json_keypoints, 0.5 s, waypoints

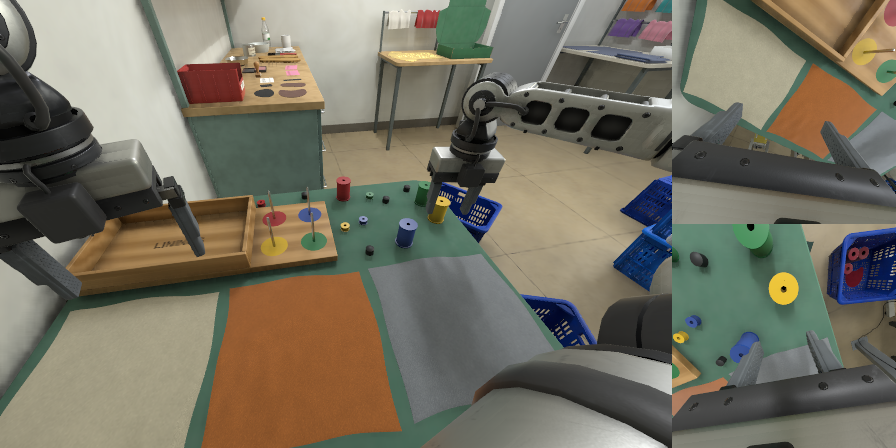R 367 -434 88, 0 0 -100, -49 -87 0, 61. L 370 70 195, 0 0 -100, 0 -100 0, 110. Base. Head -28 42. Camera 114 -39 410, 66 -35 -67, -47 -88 0
{"right": {"points": [367.2, -433.8, 207.8, 387.4, -398.7, 87.8, 347.5, -469.2, 87.8]}, "left": {"points": [369.6, 69.9, 315.1, 369.7, 4.8, 195.1, 370.0, 134.8, 195.1]}, "base": [0.0, 0.0, 0.000], "head": [-0.488, 0.734]}

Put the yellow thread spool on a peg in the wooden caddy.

{"right": {"points": [409.7, -472.6, 200.8, 426.7, -435.7, 80.8, 392.5, -509.2, 80.7]}, "left": {"points": [369.8, 69.8, 315.0, 369.8, 4.8, 195.1, 370.1, 134.8, 195.0]}, "head": [-0.485, 0.737]}
